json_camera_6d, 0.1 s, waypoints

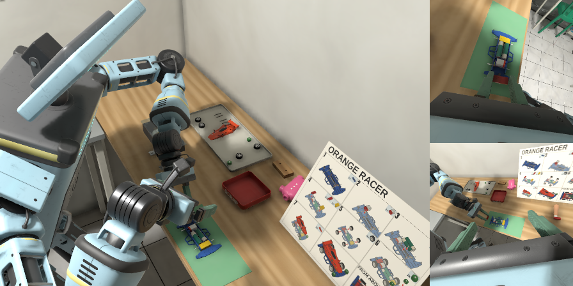R -58 116 931, 38 4 92, 85 39 -36, 110. L -97 199 1334, 24 97 1, -84 21 -50, 33. Base. Camera 1039, -2 -78 -62
{"right": {"position": [-0.058, 0.116, 0.931], "rotation": [0.374, -0.920, -0.117, 0.847, 0.390, -0.362], "gripper": 0.110}, "left": {"position": [-0.097, 0.199, 1.334], "rotation": [0.485, -0.117, -0.866, -0.840, 0.214, -0.499], "gripper": 0.033}, "base": [0.000, 0.000, 0.000]}

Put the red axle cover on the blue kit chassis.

{"right": {"position": [-0.058, 0.117, 0.931], "rotation": [0.376, -0.919, -0.117, 0.846, 0.392, -0.362], "gripper": 0.110}, "left": {"position": [-0.095, 0.200, 1.332], "rotation": [0.496, -0.119, -0.860, -0.834, 0.210, -0.510], "gripper": 0.029}, "base": [0.000, 0.000, 0.000]}
